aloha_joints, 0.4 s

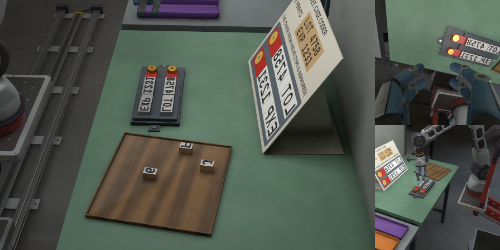R joints -37 17 106 3 65 109, 665 292 195, -13 -4 -99, 28 -96 0, 50, tips 19 -33 147, 18 33 147, -18 33 146, -18 -33 147. Torso joints 355. Camera 857 -1201 927, -4 80 -60, 100 5 -1
[-0.650, 0.290, 1.842, 0.051, 1.139, 1.910, 0.40, 0.019, -0.033, 0.147, 0.018, 0.033, 0.147, -0.018, 0.033, 0.146, -0.018, -0.033, 0.147, 0.355]

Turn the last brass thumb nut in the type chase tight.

done
